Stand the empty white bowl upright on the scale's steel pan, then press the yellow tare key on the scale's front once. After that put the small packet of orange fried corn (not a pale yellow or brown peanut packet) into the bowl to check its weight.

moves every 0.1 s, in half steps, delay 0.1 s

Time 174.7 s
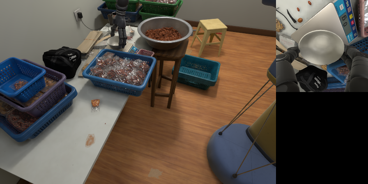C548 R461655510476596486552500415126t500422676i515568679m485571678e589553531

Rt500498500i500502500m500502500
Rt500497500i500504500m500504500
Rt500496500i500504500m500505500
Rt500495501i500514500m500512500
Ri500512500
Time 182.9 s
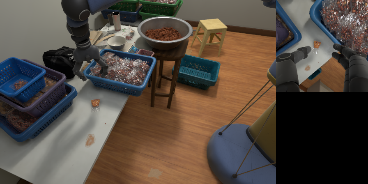C548 R439641398497600508593500536069t500454677i515545678m485545678e539533436

R486594477
R495586489
R501574497
R504550500
R504528500500500500500
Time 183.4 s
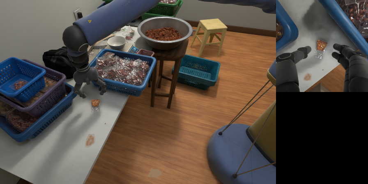C548 R436664393497600508593500536069t500454677i515545678m485545678e536547430

R504510500
hold
R503496501
hold
hold
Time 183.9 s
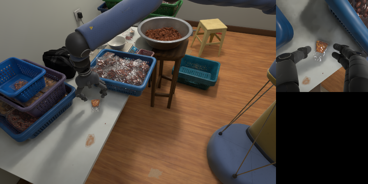C548 R436667394497600508593500536069t500454677i515545678m485545678e535549430

hold
R501502497500506500500t500502500i500498500m500498500
R500510494500510500500t500506499i500496499m500496499
R501520491501514502500t500502500i500498500m500499500
R501528491501518502500t500499500i500500501
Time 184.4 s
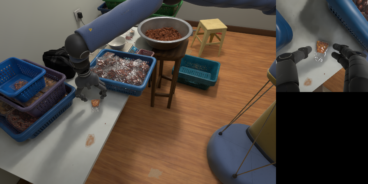C548 R435670393497600508596500530063t500458676i515542678m485542677e535552428

R500528496500512500500i500501500
R503528497t500504500i500496500m500496500
R504522498t500512500i500488500m500488500
R502514499t500512500i500488500
Rt500512500i500488500m500488500
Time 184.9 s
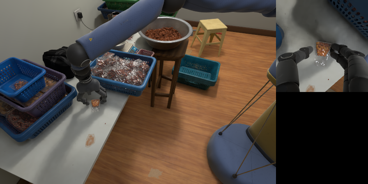C548 R435677392498600508597500525047t500465677i515534678m485535678e534557425

R504500498t500512500i500487500m500488500
Rt500511500i500488500m500488500
Rt500503499i500497499m500498499
Rt500506498i500495498m500495499
Rt500510497i500493498m500493498
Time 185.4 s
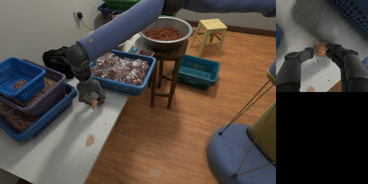C548 R435677392498600508597500525027t500475676i515523678m485525678e534558425

hold
Rt500507498
Ri500496499m500496499
hold
Rt500502500i500498500m500498500
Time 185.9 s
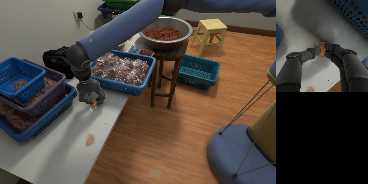C548 R435677392498600508597500525013t500483674i515517677m485519677e534558425

R504494500t500501500i500499500m500499500
R504486500
R504476498t500500501
R504462498t500499501i500501500m500500501
R502448499t500499501
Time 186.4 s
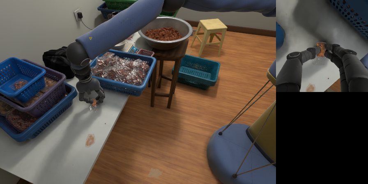C548 R435673392498600508597500525014t500482676i515517677m485519677e535555426

R503434501
R504432500i500500501
R503444501
R504466500
R504484498
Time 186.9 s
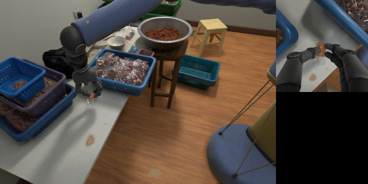C548 R435659392498600508597500525015t500482676i515519678m485519678e536547427

hold
hold
R502496499
hold
hold
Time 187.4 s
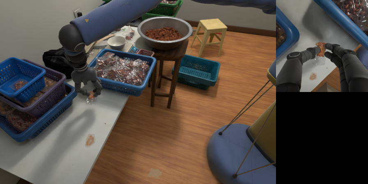C548 R435659392498600508597500525015t500482676i515518678m485519678e536546427

hold
R504496500
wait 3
Rt500499501
hold
R504492498
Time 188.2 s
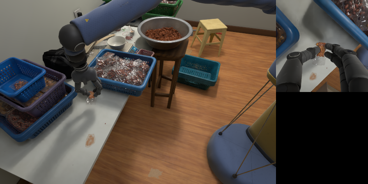C548 R435659392498600508597500525016t500481677i515518678m485519678e536546427

R504482498t500501500i500499500
R505464502
R506442510t500498500i500501500m500501500
R507422523499502503500i500502500
R511412543498502505500
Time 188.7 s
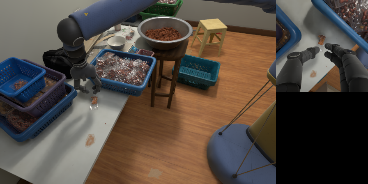C548 R435650394497600508597500525016t500480677i515518678m485519678e537539432

R517418569497502503500
R520434585496504502500e521464576
R522452595496506500500e521474578
R523470599496506500500
R524480605497506499500
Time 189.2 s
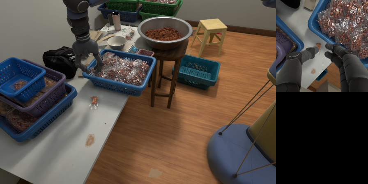C548 R440632415495600505598504521019t500479677i515520678m485520678e544528457

R523488607497506499500
R523492607497506499500
R525496607498506501500
R524496605496506502500
R525496607496506502500e533506569
